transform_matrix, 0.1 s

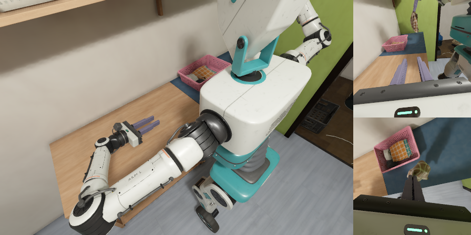R 354 -567 348, 35 16 -92, -45 -83 -32, 3. L 377 208 177, 7 -97 -24, -100 -7 0, 33. Base. Camera -118 419 773, 54 -38 -75, -66 -75 -9
right matrix: 0.818 -0.454 0.354 0.354 -0.532 -0.831 0.163 -0.567 0.220 -0.322 -0.921 0.348; gripper: 0.003
left matrix: 0.015 -0.997 0.071 0.377 -0.240 -0.073 -0.968 0.208 0.971 -0.003 -0.241 0.177; gripper: 0.033
base: 0.000 0.000 0.000

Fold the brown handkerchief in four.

right matrix: 0.817 -0.453 0.355 0.354 -0.541 -0.816 0.203 -0.547 0.198 -0.358 -0.912 0.351; gripper: 0.005
left matrix: 0.013 -0.997 0.071 0.377 -0.241 -0.072 -0.968 0.207 0.970 -0.005 -0.242 0.177
